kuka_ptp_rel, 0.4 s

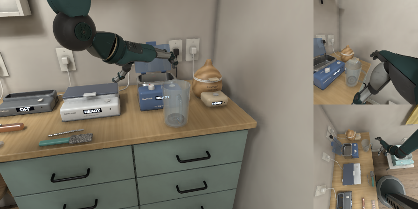R joints -33 69 111 -57 39, 510 329 1012, 15 54 -83, 98 4 20, 96, tips 15 -37 106, 21 130 107, 4 130 108. Torso joints 938. Camera 455 -226 1198, 13 88 -46, 99 -17 -4

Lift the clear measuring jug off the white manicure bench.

PTP_REL {A1 -0.14, A2 3.95, A3 -18.40, A4 17.81, A5 11.47}
